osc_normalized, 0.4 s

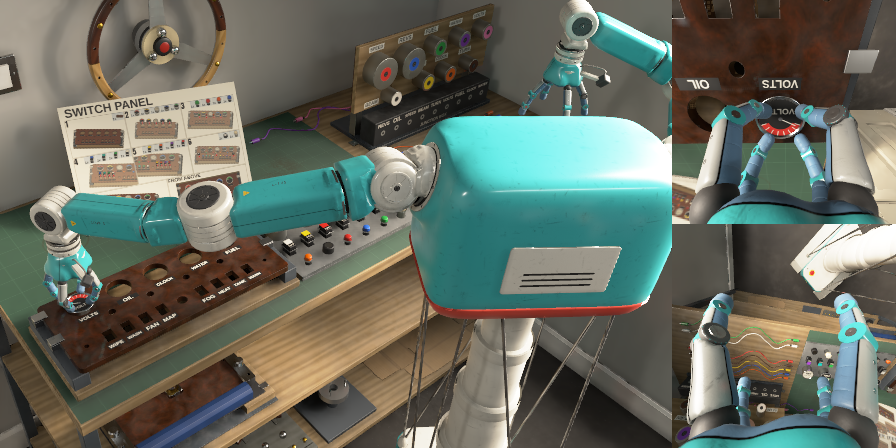R 386 -161 334, 0 0 -100, 0 100 0, 126, tips 0 -73 123, 72 0 123, 0 72 123, -72 0 123. L 70 865 90, -1 1 -100, -99 17 1, 38, tips 0 26 123, 26 0 123, 0 -25 123, -26 0 123. Base. Camera -996 509 1111, 78 -11 -62, -9 -99 6

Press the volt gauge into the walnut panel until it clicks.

[0.001, -0.001, -0.002, 0.000, 0.000, 0.000, -1.00, 0.000, 0.000, 0.000, 0.000, 0.000, 0.000, 0.000, 0.000, 0.000, 0.000, 0.000, 0.000, -0.006, -0.020, 0.029, -0.020, 0.000, -0.001, -0.04, 0.000, 0.084, 0.000, 0.094, 0.000, 0.003, 0.000, -0.101, 0.000, -0.085, 0.000, -0.002, 0.000, 0.000, 0.000]
